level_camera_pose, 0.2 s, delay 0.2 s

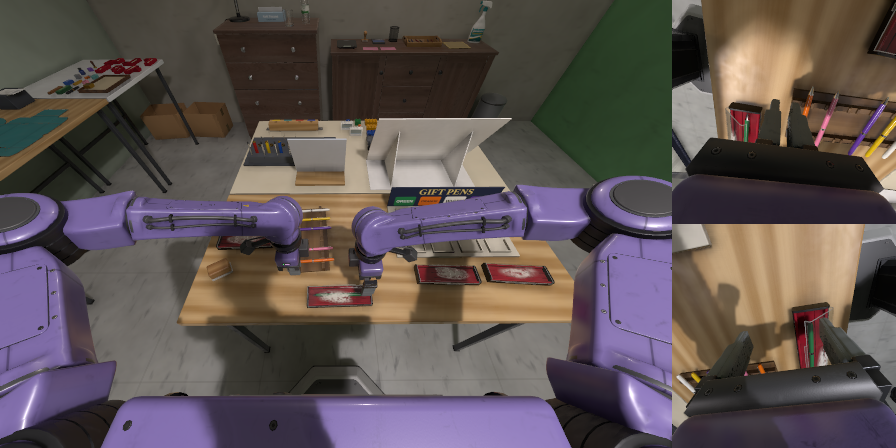R 75 552 269, 0 100 5, 4 5 -100, 94. L -111 550 285, 0 100 0, -4 0 100, 14. Base. Head 0 52. Camera 613, 0 78 62, 100 0 0
R519638317500600505504505400094 L472638321500600500496500600014 B500500500 E500500

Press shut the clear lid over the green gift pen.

R508642322499598520504520402094 L471638322500600500496500600014
